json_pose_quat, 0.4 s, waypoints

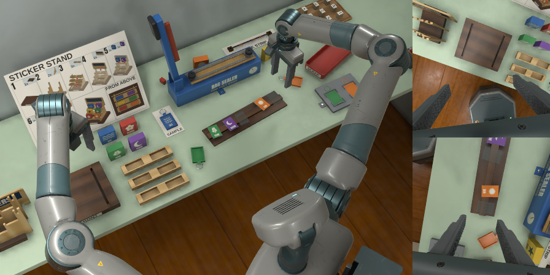R 435 -687 141, 0 1 -100, 93 -37 0, 62. L 707 33 316, 0 0 -100, 0 -100 0, 128. Base. Camera -68 513 1692, 31 -46 -83, -83 -55 -1
{"right": {"position": [0.435, -0.687, 0.141], "rotation": [0.003, -0.827, -0.563, -0.001], "gripper": 0.062}, "left": {"position": [0.707, 0.033, 0.316], "rotation": [0.001, -1.000, -0.001, 0.001], "gripper": 0.128}, "base": [0.000, 0.000, 0.000]}

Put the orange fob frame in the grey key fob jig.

{"right": {"position": [0.431, -0.782, 0.084], "rotation": [0.002, -0.962, -0.272, 0.001]}, "left": {"position": [0.707, 0.032, 0.316]}}
